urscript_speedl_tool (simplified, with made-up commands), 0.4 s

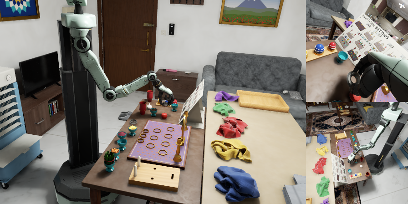R 135 747 1766, 0 100 0, 99 0 12, 41, tips 19 26 149, 31 85 150, 8 87 150, -14 51 68. Base. Camera 1642, 2 39 92, 100 -5 0

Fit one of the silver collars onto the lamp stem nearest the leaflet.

speedl(in_tool([-0.183, 0.074, -0.107, 0.00, -0.01, 0.01]), a=5)
rq_move(195)
set_thumb([0.000, 0.000, 0.000])
set_index([0.000, 0.000, 0.000])
set_middle([0.000, 0.000, 0.000])
set_ring([0.000, 0.000, 0.000])
set_base([0.000, 0.000, 0.000])
